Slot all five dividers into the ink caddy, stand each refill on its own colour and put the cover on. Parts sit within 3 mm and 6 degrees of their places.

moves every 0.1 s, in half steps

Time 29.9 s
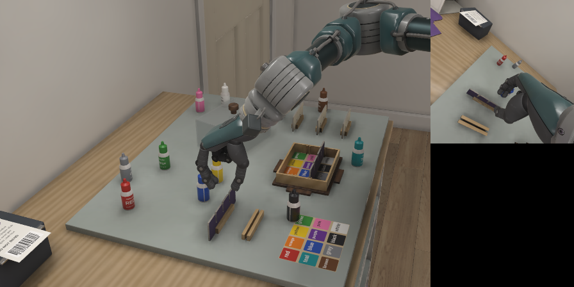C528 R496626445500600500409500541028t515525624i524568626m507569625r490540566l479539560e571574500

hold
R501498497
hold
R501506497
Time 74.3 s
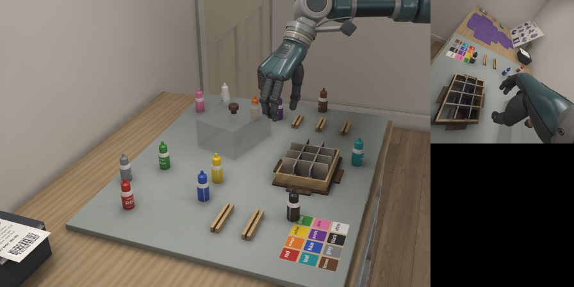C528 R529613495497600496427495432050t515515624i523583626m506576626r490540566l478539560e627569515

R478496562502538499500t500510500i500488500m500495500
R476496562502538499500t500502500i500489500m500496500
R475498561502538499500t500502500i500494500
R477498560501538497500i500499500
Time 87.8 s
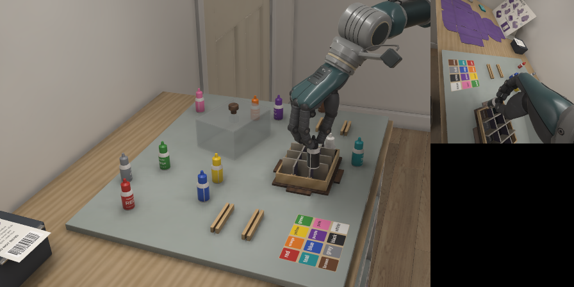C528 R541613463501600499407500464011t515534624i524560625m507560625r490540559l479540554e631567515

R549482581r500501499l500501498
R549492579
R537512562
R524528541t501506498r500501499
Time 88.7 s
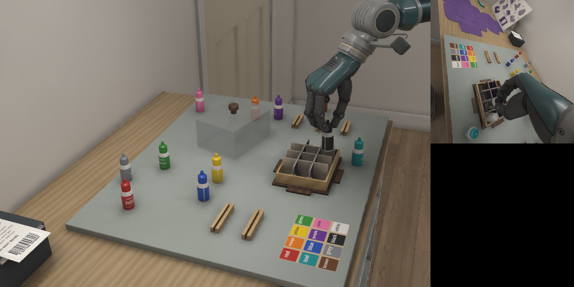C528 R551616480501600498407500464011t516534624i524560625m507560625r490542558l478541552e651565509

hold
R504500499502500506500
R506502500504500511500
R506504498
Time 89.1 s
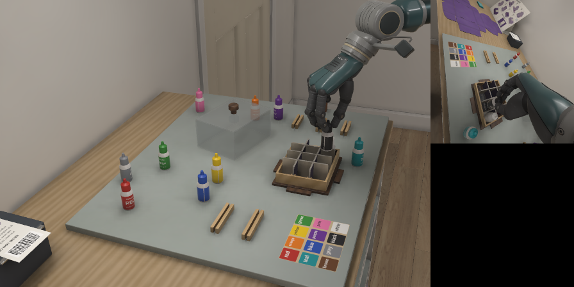C528 R551616480496600500407496464011t516534624i524560625m507560625r490542558l478541552e654565508

R503506497
R499516498
R499524498
R501532497
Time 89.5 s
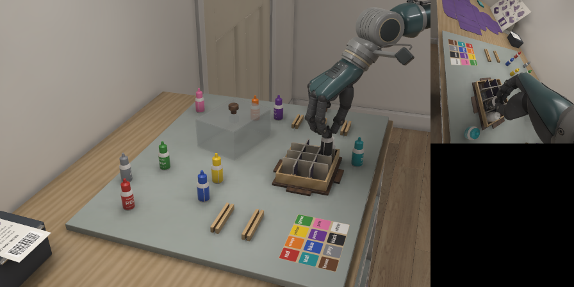C528 R551620480496600500407496464011t516534624i524560625m507560625r490542558l478541552e654565508

R501534497
R501532497
R501528496
R501520496
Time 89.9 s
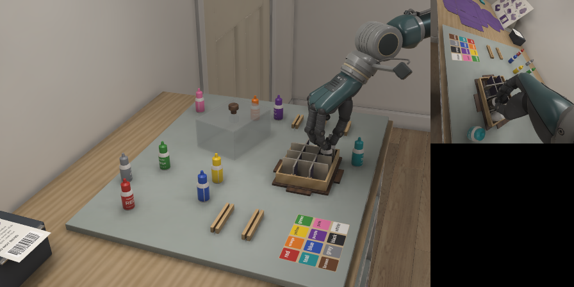C528 R551627480496600500407496464011t516534624i524560625m507560625r490542558l478541552e653566508

R501512497
hold
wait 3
Rt500504499i499498499r500501500
R501500496500502500500t500501500i500499500m500499500r500501500
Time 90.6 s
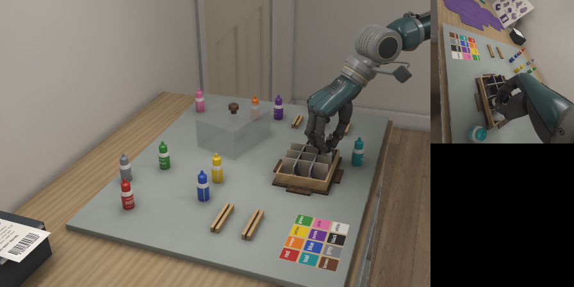C528 R551628480496600500407496464011t516534624i524560625m507560625r490542558l478541552e653566508

Rt500499500i500501500m500501500r500499500
Rt500499500i500501500m500502500r500499500
R501498497t500498500i500502500m500502500
R499496498t500498500i500503500m500503500
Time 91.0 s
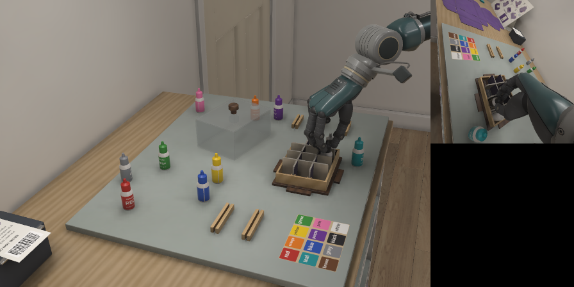C528 R551628480496600500406496465016t515532624i524562625m507562626r490541558l478541552e653566508

R499484498t500494500i500506500m500507500r500500501l500500501
R501474497t500492500i500508500m500508500r500498503
R501462496r500499506l500499505
R498458501
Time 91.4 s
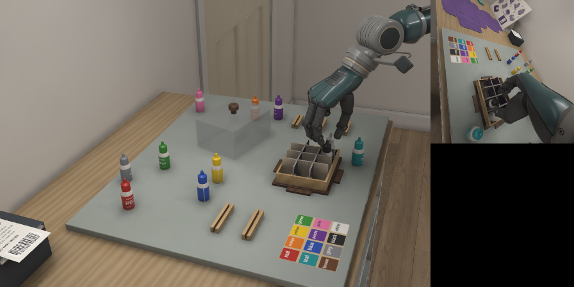C528 R551622480496600500406496465031t515524624i524570625m507570626r490540562l478540555e654565508

R481460521t500498500
R464466543500502500500r500500502l500500502
R448474559500508500500r500500502
R442484567500516500500l501500502e457500518
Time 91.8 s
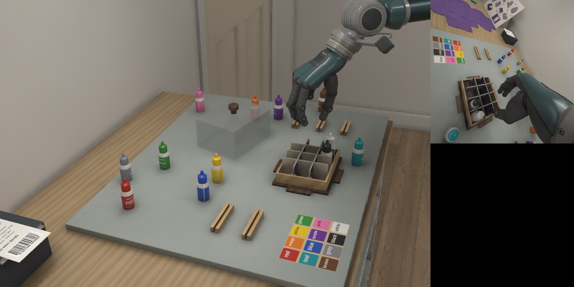C528 R543616490496600500405496469033t515523624i524570625m507570626r490540565l478540558e649566510

R443488569500526500500e459498515
R446490566500534500500e460500513
R448492561502538499500l500499501e460502513
R448492561502538499500e455500510
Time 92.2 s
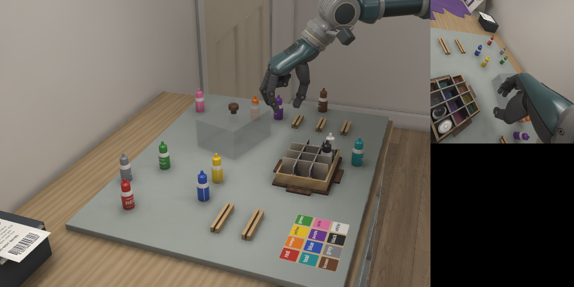C528 R531614505497600500400497492033t515523624i524570625m507570626r490540566l479539560e639566513

R447494563500538500500e453498511
R447496563500538500500
R447494563500538500500
R446494562500538500500
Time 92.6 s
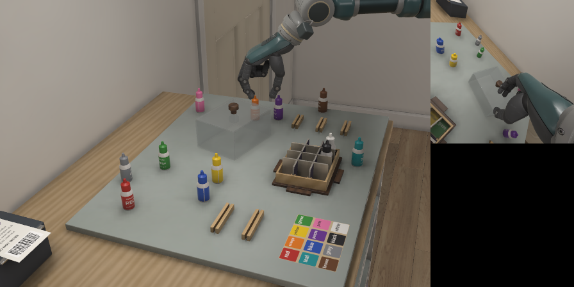C528 R520613519498600500402498520033t515523624i524570625m507570626r490540566l479539560e629566515

R446496562501538497500
R447496563501536497500
R447496563502536499500
R447498563502538499500
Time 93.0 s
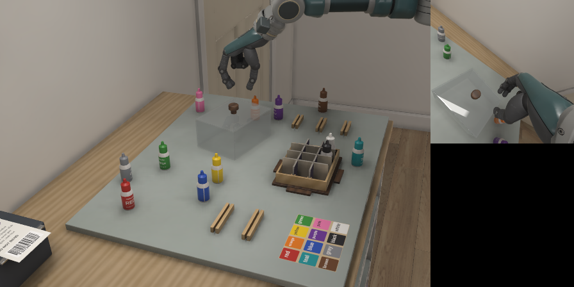C528 R508613533499600500411499546033t515523624i524570625m507570626r490540566l479539560e615566515

R446500562500538500500e426496492
R446502562500538500500e420496488
R449504563502538499500e415500484
R447508563502536499500e412502476
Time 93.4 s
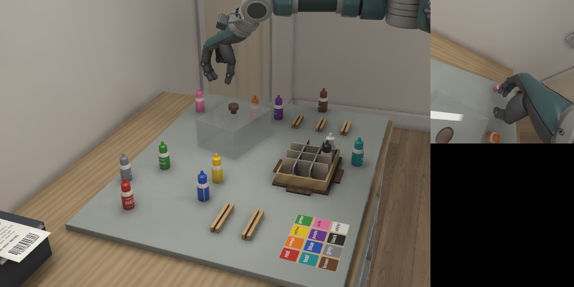C528 R497614547500600500427500569033t515523624i524570625m507570626r490540566l479539560e599565513

R445514564502524499500
R445520564502514499500
R455532555
R467544540
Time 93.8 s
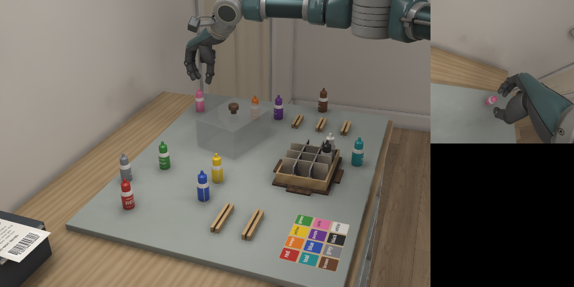C528 R486619560501600499434501575033t515523624i524570625m507571626r490540566l479539560e579567505

R484536522
R496516508
hold
R503498495
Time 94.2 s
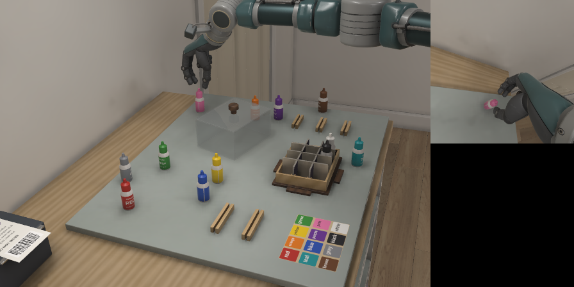C528 R485622563500600500434500575033t515523624i524570625m507571626r490540566l479539560e572570500

R502500493t500501500m500498500
R504512492t500506500i500494500m500493500
R506528492500502500500t500511500i500489500m500489500
R506532494t500504500i499498500m500498499l500500499
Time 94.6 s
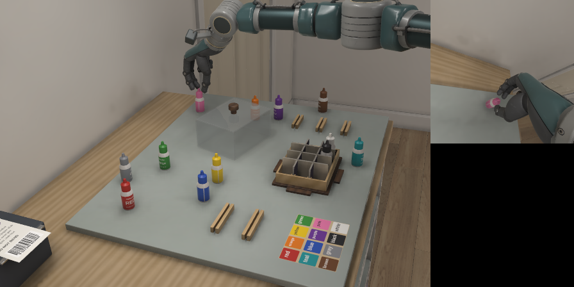C528 R485627562501600500434500576018t515530624i524563625m507563626r490540566l479539560e572571500

R503524495t500499500i500499500m500498499
R503510495t500502500i500497500m500497500l500501500
Ri500495500
Ri500495500
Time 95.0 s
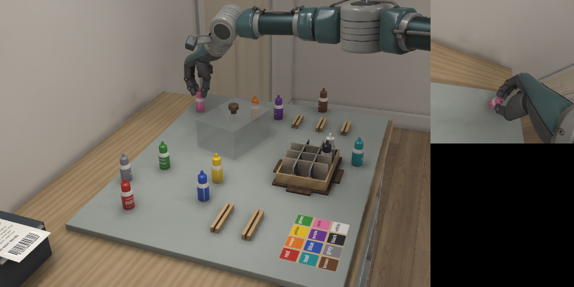C528 R485629562500600500434500576014t515531624i524561625m507560626r490540566l478539560e572573500

Ri500499500
Rt500504498i500498499m499497498r500500498l501500498
Rt500504499m499498499r500500497
R504478494t500504499i499497499m500497499l500500497
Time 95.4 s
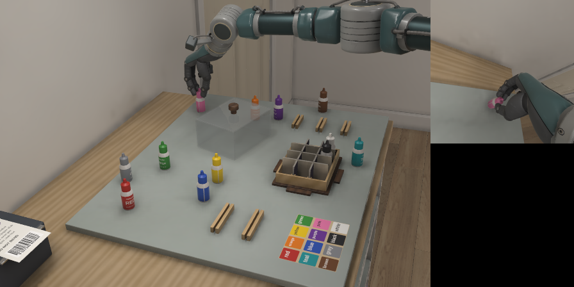C528 R485629562501600500434500576012t515532624i524560625m506559625r490540564l479540558e572573500

R508452491r500500498
R519426479501500502500t500505499r500501498l500500498
R532414462l500501498e568456541
R546424447500494500500t500506499m500497499r500501498
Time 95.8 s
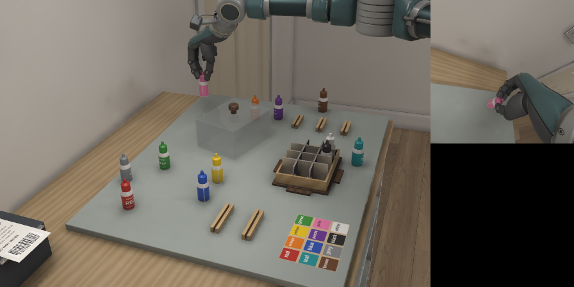C528 R489614557499600501434499575012t515533624i523559625m507559625r490541561l478540555e581567506

R552442439499486498500r499501498l500501498
R553462437500476500500t500507498i500497499m499496498r499501498
R549474438498468501500r500501498l500500498
R550482440498462501500r500501498
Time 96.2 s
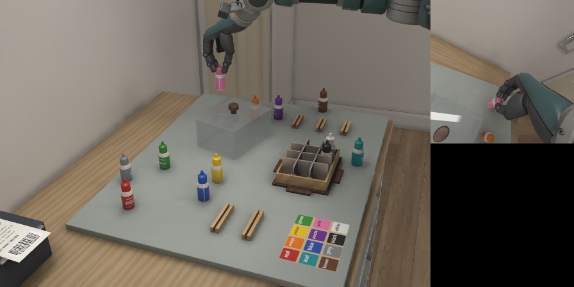C528 R500607545499600501421499562011t515533624i524559625m506559625r490542559l478541553e599563513

R550486440498462501500
R550492440498462501500
R550496440500462500500
R550498440500462500500
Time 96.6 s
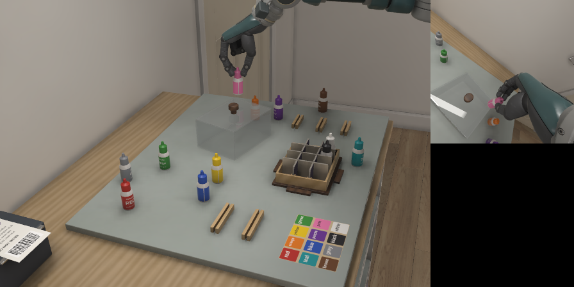C528 R510606533499600501408499538011t515533624i524559625m506559625r490542558l478541553e614564515

R550498440498462501500e557500500
R550502440498462501500e554500499
R550504442498462501500e554502499
R550504442500462500500e549504497
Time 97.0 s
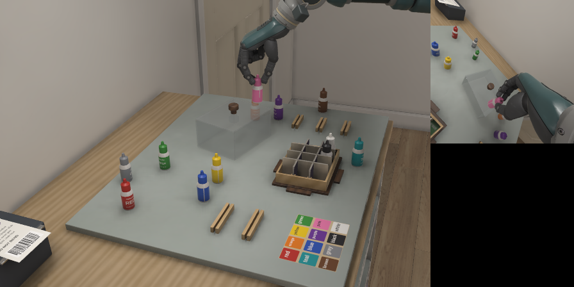C528 R521606521498600500401498511011t515533624i524559625m506559625r490542558l478541553e626564515

R550502442500462500500e547502495
R550506440500464500500
R550508440498464501500
R548508440498462501500
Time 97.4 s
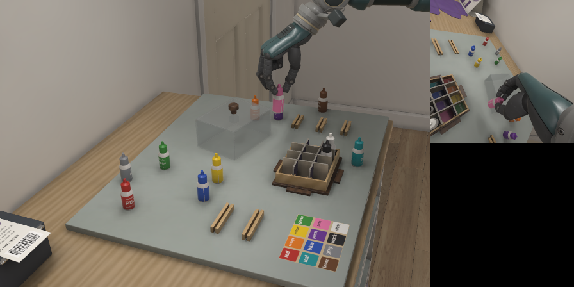C528 R531608508498600500401498484011t515533624i524559625m506559625r490542558l478541553e636565514

R549508442500462500500t499506499r500500499l501501499
R552514439500470500500
R556518433498478501500
R553528437498488501500
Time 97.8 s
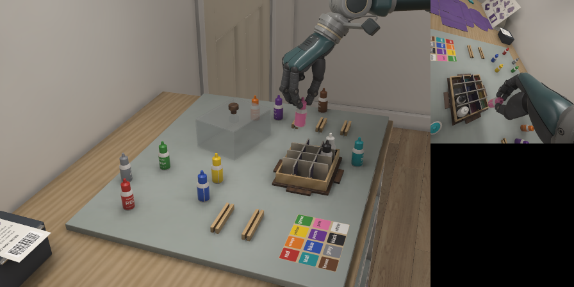C528 R542611495497600499406497465011t515533625i524559625m506559625r490542557l479542552e645565511

R542536448
R526530469i499498500m501497499
R510514486499500498500t499506498r500500501l500499501
Rt499505498
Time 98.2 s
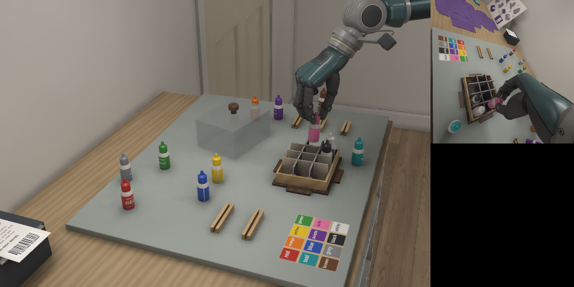C528 R547616490498600499407498464011t514533624i523559625m507559626r490542558l479541552e650565510

R499498498t499504498i500498499m500498499
Rt500503499i500499499r500499502l500500501
R500500500499500496500t500505499m499497499l500500502
R500502500499500490500t501507499i499498500m499496499r500500501l501500501
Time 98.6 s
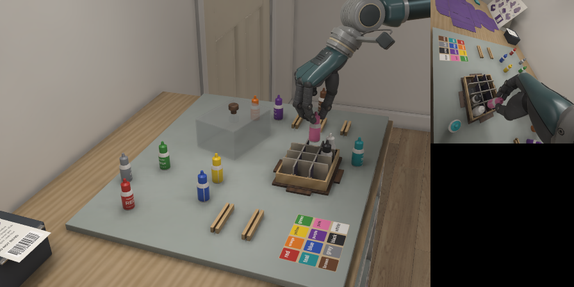C528 R547616491500600498407499464012t514533624i524559625m506559626r490541560l478541554e650565510

R500502500499500490500t501507498r500501499l501500500
R500502500m500496498l500500499
R502510499t500505498i500497499
R501520497t500504499
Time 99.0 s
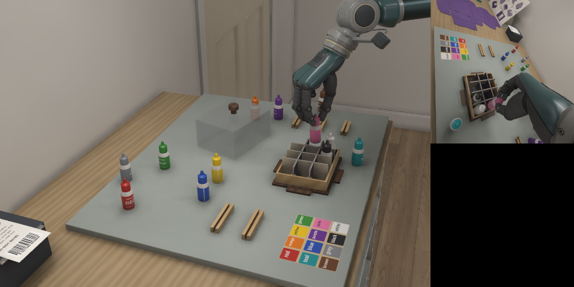C528 R547618491504600498407502464011t515533624i523559625m506559625r490542559l478541553e648565511

R501530497t500506499
R501534497
R501534497t500507498r500500499l501501499
R501530497
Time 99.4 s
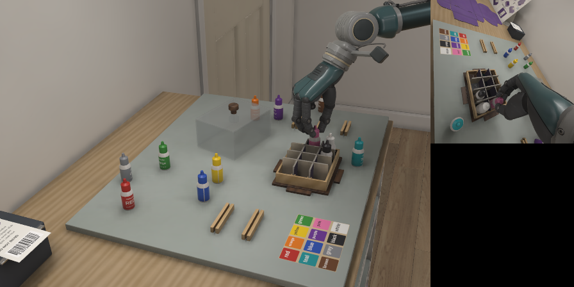C528 R547625491504600498407503464011t515533624i524559625m506559625r490542558l478541553e647566511

R501522497t500506498m500497499
R501514497
R501506497
Rm500496498
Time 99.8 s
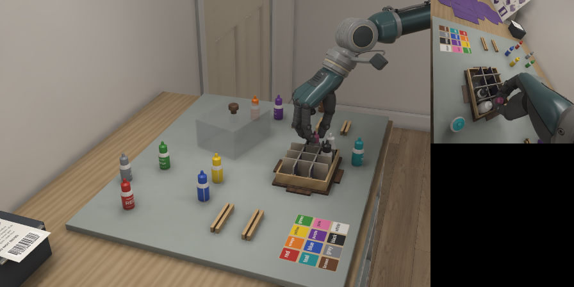C528 R547628491503600498407502464011t515533624i524559625m506559625r490542558l479541552e647566511

Rt500507498
hold
Rt500506498m500497499
Rt500503500i500499500m500499500
R499500496500502500500t500499500i500501500m500501500
Rt500499500
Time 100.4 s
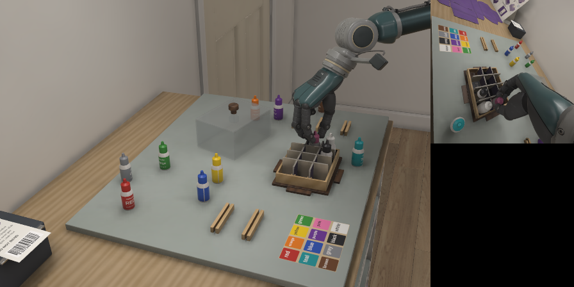C528 R547628491504600497406502465013t515532624i524559625m506560625r490542558l479541552e647566511

Rt500498500i500502500m500502500
R501500497t500498500i500503500m500503500
R501498497t500496500i500504500m500504500
R501488497t500492500i500510500m500509500r500498503l500498502
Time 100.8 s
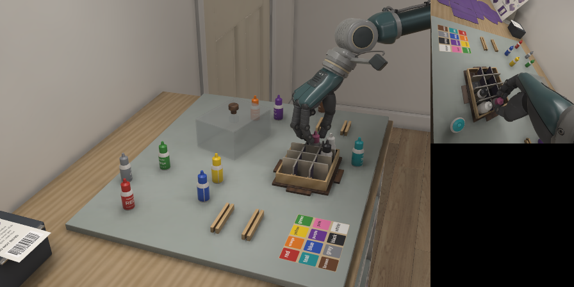C528 R547628491504600497406503465020t514529624i524563625m507563625r490542558l479541552e647566511

R501476497m500508500r500497504l500498503
R501464497r500499506l500499502
R501458496r500500505l500500502
R481458494t501500500l500500502
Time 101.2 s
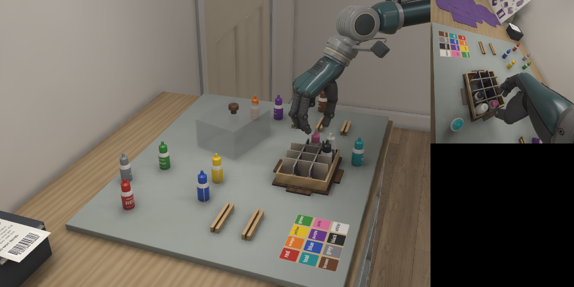C528 R547621491503600498406502465033t514523624i524571625m507570625r490540564l478540555e648566511

R451464493r500500502
R423472489500502500500l500500502e423502523
R404480489500506500500r500500501e406500520
R397484487503508501500l500500502e402502515
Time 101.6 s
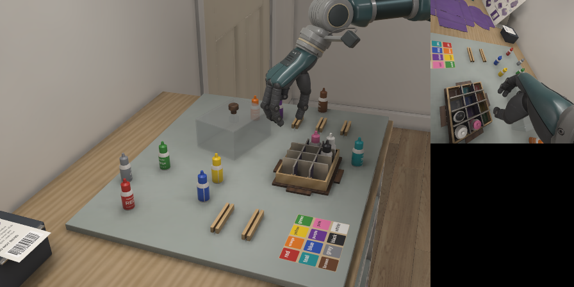C528 R529615489504600497405502467033t515523624i524571625m507570625r490540566l478540558e633566514

R396490485503512501500e402504509
R396490485503514503500e402498502
R394492486503514503500l501499501
R395494488501514502500
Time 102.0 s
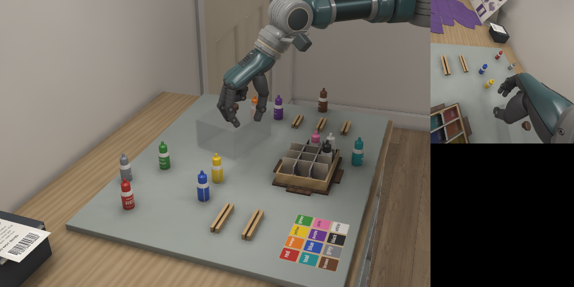C528 R507614487502600498403502477033t515523624i524571625m507570625r490540566l479539559e611566515

R395494488501514502500
R396496485503514501500
R396496485503514503500
R394498486503514503500
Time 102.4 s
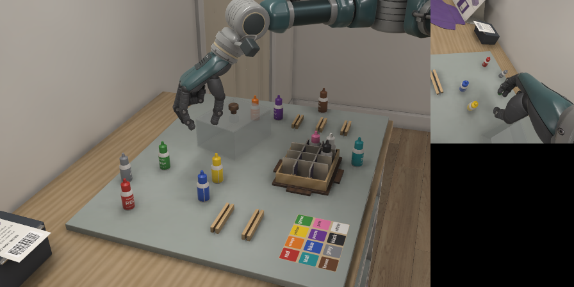C528 R484613485502600499401502487033t515523624i524571625m507571625r490540566l479539559e590566510

R395502488501514504500e406496457
R395506488501514504500
R397508487503514503500
R397514487503510501500
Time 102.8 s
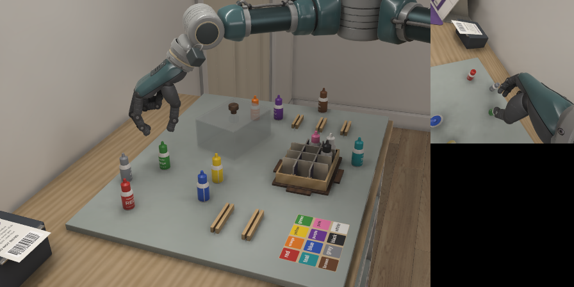C528 R462614482501600500400501496033t515523624i524571625m507571625r490540566l479539559e570566499

R398522489503506501500
R417536491
R443548493501502502500
R472538497
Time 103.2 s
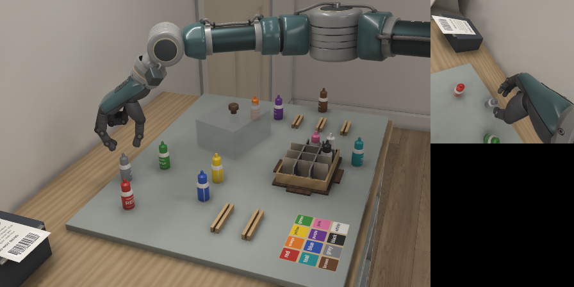C528 R446622481501600500400501498033t515523624i524571625m507571625r490540566l479539559e553570483

hold
hold
hold
hold
hold
